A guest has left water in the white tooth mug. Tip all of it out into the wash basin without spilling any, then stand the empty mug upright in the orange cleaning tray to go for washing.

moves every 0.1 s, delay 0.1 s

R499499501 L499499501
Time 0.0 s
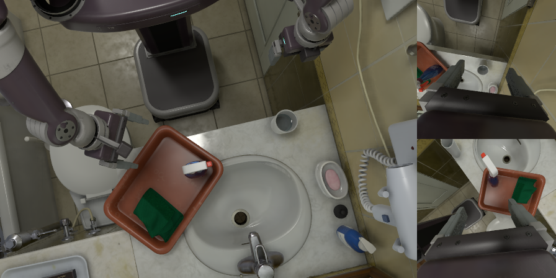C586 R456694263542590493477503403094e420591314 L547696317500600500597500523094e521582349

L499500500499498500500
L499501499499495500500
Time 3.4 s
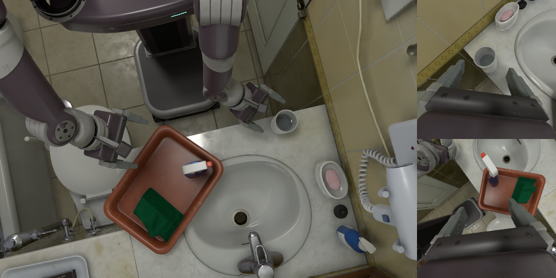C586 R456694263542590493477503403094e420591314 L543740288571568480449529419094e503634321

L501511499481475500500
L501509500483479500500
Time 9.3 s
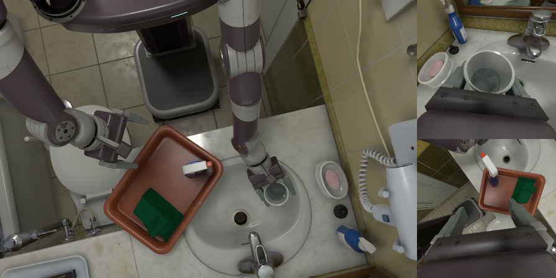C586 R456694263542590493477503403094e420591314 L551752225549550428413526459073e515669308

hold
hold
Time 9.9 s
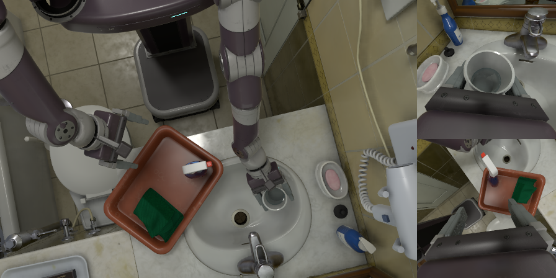C586 R456694263542590493477503403094e420591314 L550753222547550427412526461073e515671307

L499498501503503495500
L499498501506506491500
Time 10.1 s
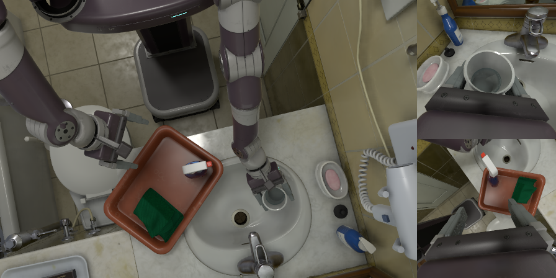C586 R456694263542590493477503403094e420591314 L550753222548550427412528461073e515671307

L499498501508509487500
L500498501510511484500
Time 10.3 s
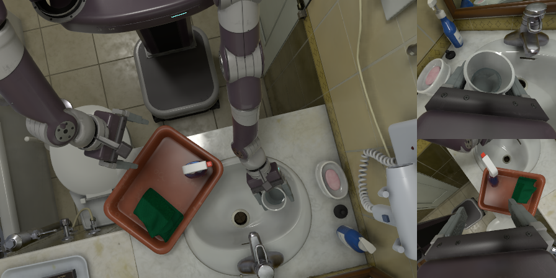C586 R456694263542590493477503403094e420591314 L550753222548550428413535466073e515671307

L500498501512512482500
L500498501512512483500
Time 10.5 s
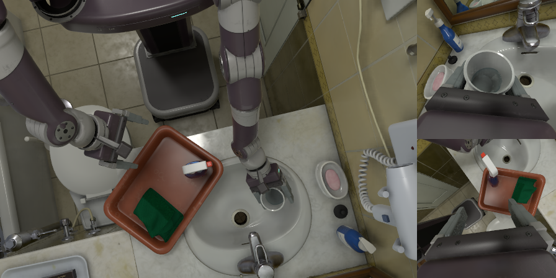C586 R456694263542590493477503403094e420591314 L550753222548549427415547476073e515670306

L499499502511511484500
L500498501509510486500
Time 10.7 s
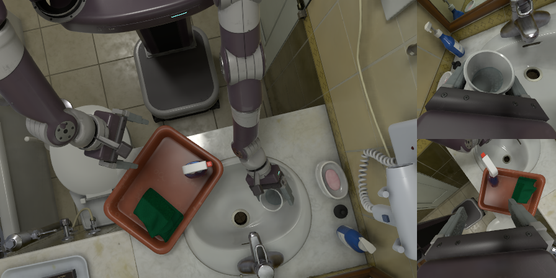C586 R456694263542590493477503403094e420591314 L550753222548550427420559488073e515670305

L499499501508509487500
L500498501508508488500
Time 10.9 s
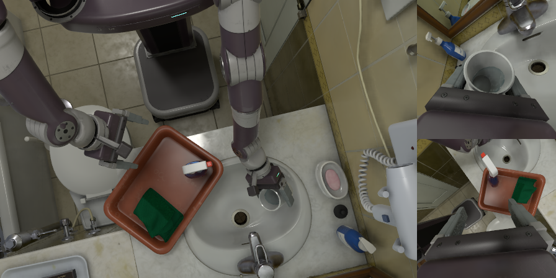C586 R456694263542590493477503403094e420591314 L550753222547550427426568498073e515669305

L499498502508508488500
L500498501508508488500
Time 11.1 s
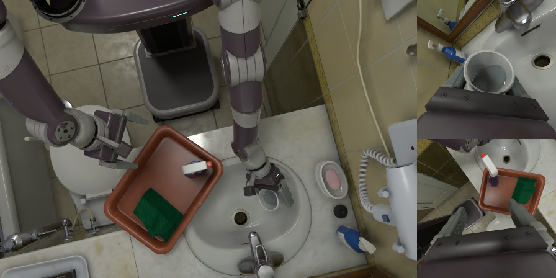C586 R456694263542590493477503403094e420591314 L550753222547550427433574507073e515669304

L500499501508508488500
L500498501508508488500
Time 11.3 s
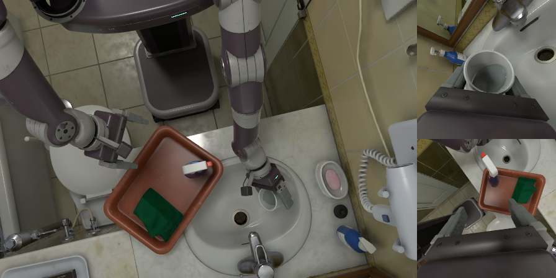C586 R456694263542590493477503403094e420591314 L550753222547550427440579515073e515669304

L499498501508508487500
L499498502508508488500
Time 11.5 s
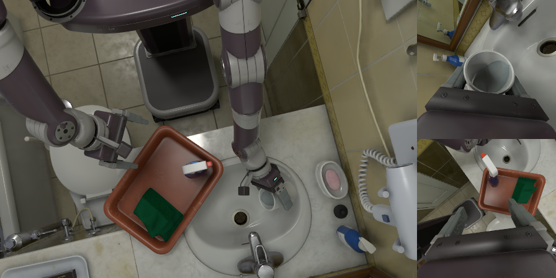C586 R456694263542590493477503403094e420591314 L550753222547550427449583523073e516668303

L499499502508508488500
L500497500508508488500
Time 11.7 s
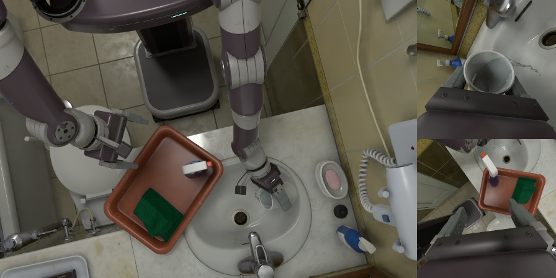C586 R456694263542590493477503403094e420591314 L550753222548550427458585531073e515668303

L500499501508508488500
L500498501508508488500
